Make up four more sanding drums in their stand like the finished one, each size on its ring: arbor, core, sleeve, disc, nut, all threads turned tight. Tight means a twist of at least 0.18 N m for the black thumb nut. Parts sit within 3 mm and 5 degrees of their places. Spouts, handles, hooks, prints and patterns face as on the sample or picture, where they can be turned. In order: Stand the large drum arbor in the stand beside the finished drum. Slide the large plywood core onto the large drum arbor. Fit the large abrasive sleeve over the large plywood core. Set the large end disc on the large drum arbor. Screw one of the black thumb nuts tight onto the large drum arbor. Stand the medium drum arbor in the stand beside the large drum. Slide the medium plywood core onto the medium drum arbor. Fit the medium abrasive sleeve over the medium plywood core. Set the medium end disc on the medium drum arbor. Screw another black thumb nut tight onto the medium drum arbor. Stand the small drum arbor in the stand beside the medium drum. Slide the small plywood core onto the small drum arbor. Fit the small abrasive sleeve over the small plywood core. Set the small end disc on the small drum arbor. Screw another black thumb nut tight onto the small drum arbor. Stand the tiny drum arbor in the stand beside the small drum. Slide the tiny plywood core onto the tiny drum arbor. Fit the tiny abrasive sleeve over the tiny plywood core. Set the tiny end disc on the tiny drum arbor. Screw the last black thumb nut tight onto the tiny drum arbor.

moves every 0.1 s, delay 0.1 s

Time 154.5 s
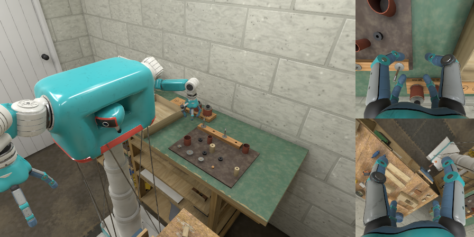C535 R407611325495600493568509573126t500427623i572500623m500572623r428500623e335573326 L519694534500600501400500495059t500536623i536500623m500464623r464500623e450650557

L489506447e529497506
L488509448e530503500
L488512453e529503498
L489515461e522505495
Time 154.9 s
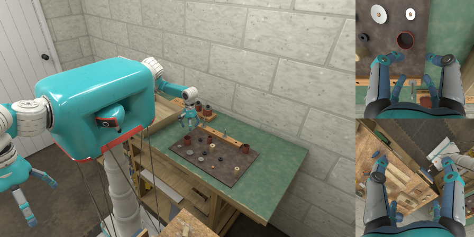C535 R407611325495600493568509573126t500427623i572500623m500572623r428500623e335573326 L515696511500600501400500495059t500536623i536500623m500464623r464500623e462651558

L492515475
L495514487
L497510494
L498507497
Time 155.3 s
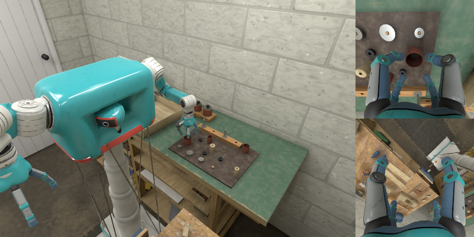C535 R407611325495600493568509573126t500427623i572500623m500572623r428500623e335573326 L512702500500600500400500495059t500536623i536500623m500464623r464500623e468654555

hold
L498503499
hold
L498501498
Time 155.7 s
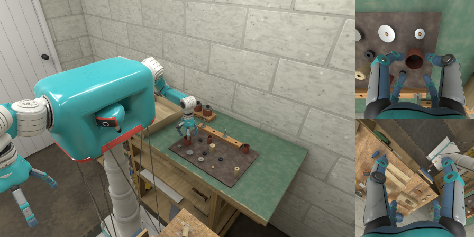C535 R407611325495600493568509573126t500427623i572500623m500572623r428500623e335573326 L512704499500600500400500495059t500536623i536500623m500464623r464500623e467655554

hold
hold
L499508497
L498515497
L498516497
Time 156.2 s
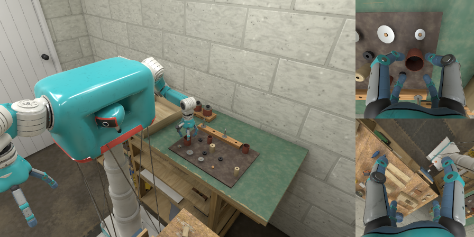C535 R407611325495600493568509573126t500427623i572500623m500572623r428500623e335573326 L512706499500600500400500495059t500536623i536500623m500464623r464500623e467655554

L498513499
L499509498
L499506499
L499503498
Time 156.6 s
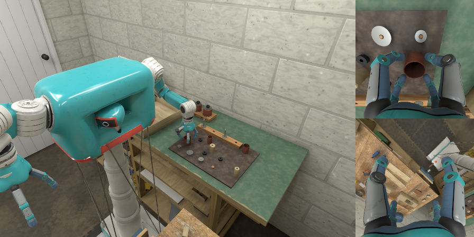C535 R407611325495600493568509573126t500427623i572500623m500572623r428500623e335573326 L512710499500600500400500495059t500536623i536500623m500464623r464500623e466656553

L498502498
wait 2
Lt500496500i497500500m500504500r504500500
Li496500500m500505500r505500500
Lt500496500
Lt500496500i496500500m500505500r505500500
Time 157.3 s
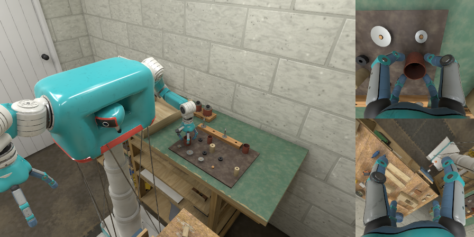C535 R407611325495600493568509573126t500427623i572500623m500572623r428500623e335573326 L512711499500600500400500495055t500534623i535500623m500465623r465500623e465657553

Lt500496500i496500500m500504500r505500500
Lt500496500i496500500m500504500r505500500
Lt500496500i496500500m500504500r505500500
Lt500496500i496500500m500504500r505500500
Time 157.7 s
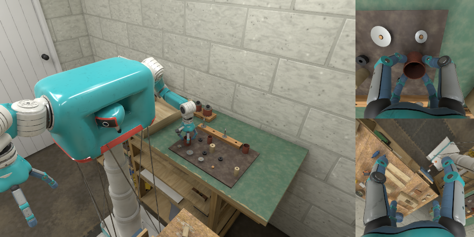C535 R407611325495600493568509573126t500427623i572500623m500572623r428500623e335573326 L512711499500600500400500495043t500528623i529500623m500472623r472500623e465657553

Lt500498500i496500500m500502500r500500501
Lt500497499i496500499m500505498r505500498
Lt500492497i488500496m500514495r514500495
Lt500486494i480500492m500521491r522500490
L499499499t500486494i479500491m500521491
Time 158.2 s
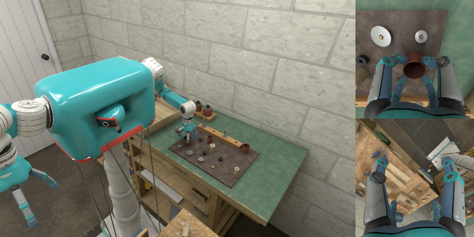C535 R407611325495600493568509573126t500427623i572500623m500572623r428500623e335573326 L512711499500600500400500495039t500526623i527500623m500474623r475500623e465657553

L499490500i480500491
L500478503
L505468512i481500492
L511464521
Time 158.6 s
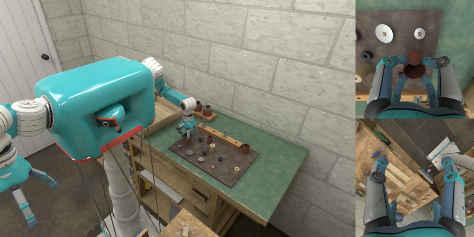C535 R407611325495600493568509573126t500427623i572500623m500572623r428500623e335573326 L513704501500600500400500495038t500526622i526500622m500474623r475500623e466655554

L514469531
L516475539
L516482544
L515487546
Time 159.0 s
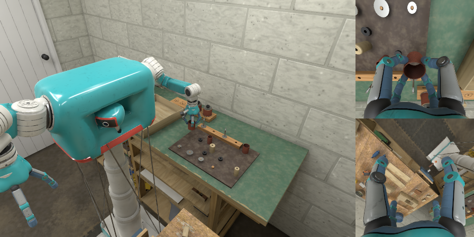C535 R407611325495600493568509573126t500427623i572500623m500572623r428500623e335573326 L520691516500600500400500495038t500526622i526500622m500474623r475500623e467644562

L514491548
L512493549
L508493550
L505493550
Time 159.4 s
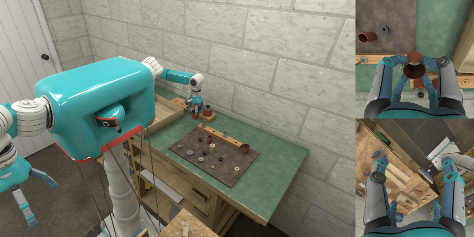C535 R407611325495600493568509573126t500427623i572500623m500572623r428500623e335573326 L526687538500600500400500495038t500526622i526500622m500474623r475500623e460634568

L503493550e494498500
L501493551e496506497
L498494550e499501500
L495494550e502496502
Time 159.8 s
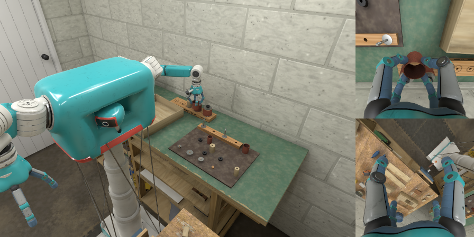C535 R407611325495600493568509573126t500427623i572500623m500572623r428500623e335573326 L527684558500600500400500495038t500526622i526500622m500474623r475500623e454631569

L493495550e505504499
L490496550e507505499
L487500549e509498502
L486503547e513502501
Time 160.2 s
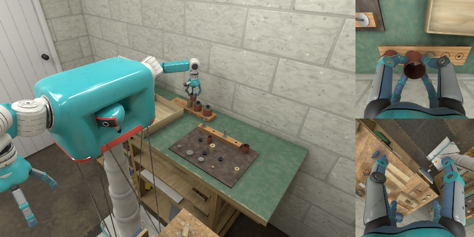C535 R407611325495600493568509573126t500427623i572500623m500572623r428500623e335573326 L524682581500600500400500495038t500526622i526500622m500474623r475500623e450630569

L488511536e516511498
L491519523e518513497
L495518510
L498515501
